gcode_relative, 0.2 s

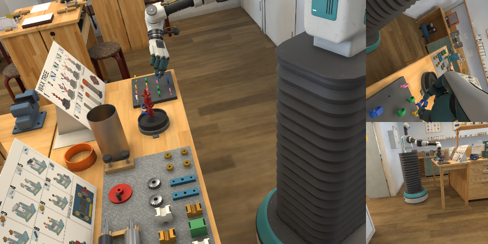R 379 -555 957, 44 2 -90, 9 99 6, 8, tips 15 30 124, 16 61 125, 6 44 69, -10 41 61, -22 40 55. Base. Camera 881 629 1657, -34 -72 -60, -83 53 -16

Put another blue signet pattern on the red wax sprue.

G91 G1 X27.4 Y42.6 Z4.7 A-0.6 B-8.8 C8.1 S0.0
